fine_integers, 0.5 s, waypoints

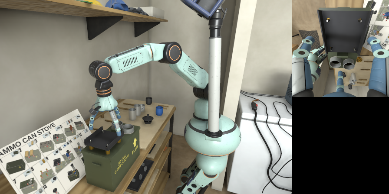R 354 494 266, -3 -9 -100, 87 -50 1, 142, tips 0 -79 148, 70 42 146, -71 41 147. Base. Camera -66 1107 659, 35 -87 -34, -93 -37 0
35378,49387,26550,26677,15396,-1143,14210,0,-7944,14763,6979,4247,14627,-7084,4090,14656,0,0,0

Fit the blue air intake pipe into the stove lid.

34914,46509,27550,26677,15392,-1086,12228,0,-6933,14693,5940,3462,14626,-5968,3422,14677,15,70,2
